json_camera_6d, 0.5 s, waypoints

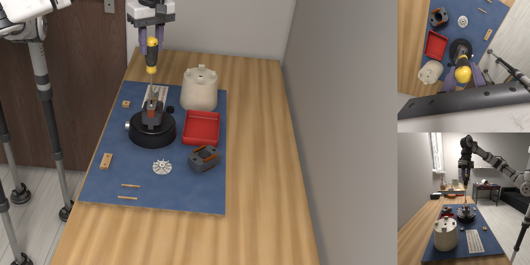R -124 -219 1085, -8 79 61, -84 28 -47, 32. Base. Camera 827, 8 -79 -61
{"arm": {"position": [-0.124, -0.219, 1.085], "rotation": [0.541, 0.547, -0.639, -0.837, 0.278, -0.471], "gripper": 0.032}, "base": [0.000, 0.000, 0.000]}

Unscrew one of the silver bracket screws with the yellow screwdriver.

{"arm": {"position": [-0.122, -0.221, 1.086], "rotation": [-0.535, 0.480, -0.696, -0.841, -0.382, 0.383], "gripper": 0.000}, "base": [0.000, 0.000, 0.000]}
